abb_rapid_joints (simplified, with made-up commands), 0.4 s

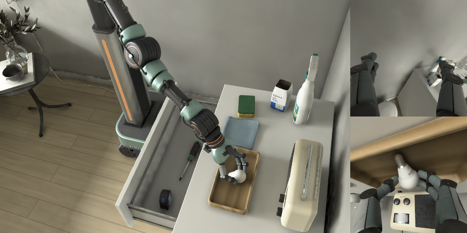R joints 39 31 28 32 -39 -108, 645 -595 236, 53 -19 -83, 27 96 -5, 37, tips 0 -28 145, 12 26 147, -12 26 147. L joints 20 17 95 62 -45 69, 699 209 538, 84 -52 -17, -46 -83 32, 126, tips 0 75 145, 12 -74 147, -12 -74 147. Torso joints 799. Camera 751 -1170 1275, -30 57 -77, 94 33 -12
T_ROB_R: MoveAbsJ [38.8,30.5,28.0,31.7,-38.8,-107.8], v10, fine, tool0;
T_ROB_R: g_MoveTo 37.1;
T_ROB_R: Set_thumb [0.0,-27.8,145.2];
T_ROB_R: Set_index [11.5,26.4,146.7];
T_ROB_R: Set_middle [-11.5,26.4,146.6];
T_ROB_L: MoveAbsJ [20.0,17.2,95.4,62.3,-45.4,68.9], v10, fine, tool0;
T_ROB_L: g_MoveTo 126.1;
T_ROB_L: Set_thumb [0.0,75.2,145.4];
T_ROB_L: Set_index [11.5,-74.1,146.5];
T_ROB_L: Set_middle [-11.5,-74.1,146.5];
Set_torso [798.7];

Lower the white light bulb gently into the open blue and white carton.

T_ROB_R: MoveAbsJ [32.7,32.2,43.0,30.6,-45.6,-100.8], v150, fine, tool0;
T_ROB_R: g_MoveTo 22.5;
T_ROB_R: Set_thumb [0.0,-21.7,143.4];
T_ROB_R: Set_index [11.5,22.3,145.3];
T_ROB_R: Set_middle [-11.5,21.5,145.3];
